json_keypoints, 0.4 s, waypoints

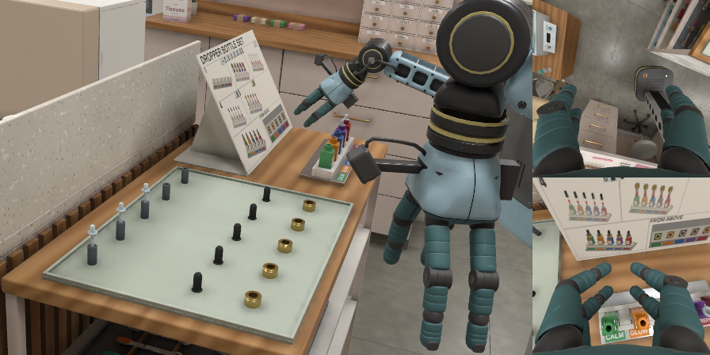R 322 -643 1001, 56 -30 -77, -47 -88 1, 23, tips 19 -20 131, 19 20 131, -19 20 131, -19 -20 131. L 357 403 1162, 0 0 -100, 0 -100 0, 112, tips 19 66 131, 19 -66 131, -19 -66 131, -19 66 131. Base. Camera 564 903 1459, -10 -92 -38, -99 6 10
{"right": {"points": [254.0, -606.8, 1092.8, 331.9, -624.2, 1000.6, 311.5, -662.6, 1000.9], "thumb": [18.6, -20.1, 130.7], "index": [18.6, 19.6, 131.2], "middle": [-18.6, 19.8, 130.9], "ring": [-18.6, -19.6, 131.2]}, "left": {"points": [357.1, 403.0, 1282.1, 357.0, 337.4, 1162.0, 356.9, 469.1, 1162.2], "thumb": [18.6, 66.1, 131.0], "index": [18.6, -66.1, 131.0], "middle": [-18.6, -66.1, 131.0], "ring": [-18.6, 66.1, 131.0]}, "base": [0.0, 0.0, 0.000]}

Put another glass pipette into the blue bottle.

{"right": {"points": [358.1, -491.4, 1092.0, 437.7, -498.1, 999.9, 422.6, -538.8, 1000.0], "thumb": [18.6, -20.0, 130.8], "index": [18.6, 19.5, 131.3], "middle": [-18.6, 19.1, 131.1], "ring": [-18.6, -18.9, 131.4]}, "left": {"points": [357.4, 403.2, 1282.1, 357.1, 337.4, 1162.1, 357.0, 469.1, 1162.2]}, "base": [0.0, 0.1, 0.000]}
